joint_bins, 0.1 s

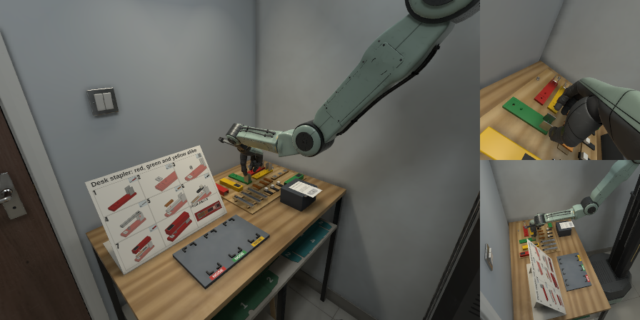R joints 0 30 57 -38 -80 91, 707 -128 862, 8 -1 -100, 9 -100 2, 38, tips 19 27 149, 31 84 150, 9 85 150, -13 48 80. Torso joints 767. Base. Camera -16 630 1383, 66 -63 -41, -70 -71 -2

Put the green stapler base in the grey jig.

128 129 126 128 129 129 86 128 128 128 128 128 128 128 128 128 128 128 128 128 132 128 128
